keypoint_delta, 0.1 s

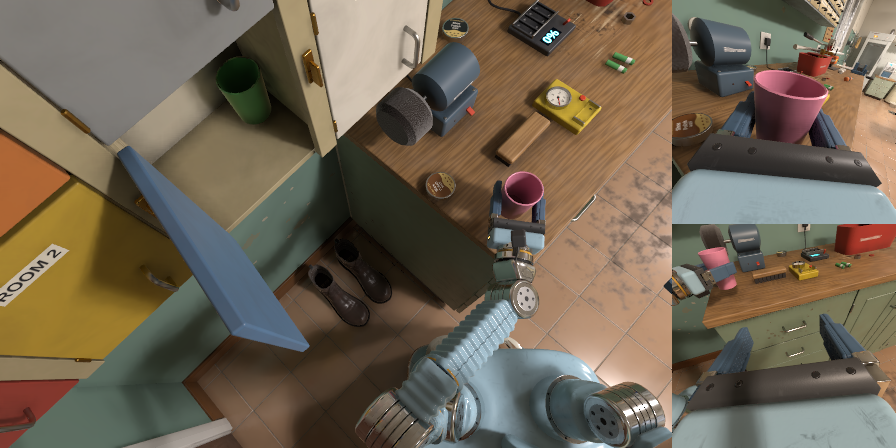R 576 835 173, -46 26 85, 86 -9 50, 94. L 281 829 346, 19 0 98, 98 0 -19, 69. Camera 1781, -10 94 33, 99 11 0

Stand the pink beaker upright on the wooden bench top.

R500500500500500500500500500 L508525503498501498514501499
